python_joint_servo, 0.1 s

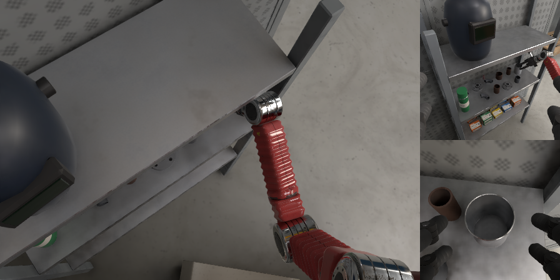R joints 2 10 64 101 -157 73 -117, 314 -707 117, 55 -39 -74, -58 -81 0, 86, tips 18 -51 147, 18 51 146, -18 51 146, -18 -51 146. L joints 71 45 -25 111 -68 76 -101, 449 112 657, 19 -91 -37, -98 -21 0, 126, tips 18 74 147, 18 -74 147, -18 -74 147, -18 74 147. Torso joints 629. Camera 345 -240 1197, -5 -29 -96, -98 -16 10
right.servo_j([0.033, 0.178, 1.121, 1.763, -2.748, 1.278, -2.046])
right.gripper.move(0.086)
right.move_thumb(0.018, -0.051, 0.147)
right.move_index(0.018, 0.051, 0.146)
right.move_middle(-0.018, 0.051, 0.146)
right.move_ring(-0.018, -0.051, 0.146)
left.servo_j([1.234, 0.778, -0.433, 1.931, -1.193, 1.327, -1.771])
left.gripper.move(0.126)
left.move_thumb(0.018, 0.074, 0.147)
left.move_index(0.018, -0.074, 0.147)
left.move_middle(-0.018, -0.074, 0.147)
left.move_ring(-0.018, 0.074, 0.147)
torso.move(0.629)

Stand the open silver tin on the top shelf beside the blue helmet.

right.servo_j([0.020, 0.190, 1.102, 1.746, -2.748, 1.256, -2.020])
right.move_thumb(0.018, -0.051, 0.146)
left.servo_j([1.236, 0.777, -0.434, 1.928, -1.193, 1.329, -1.772])
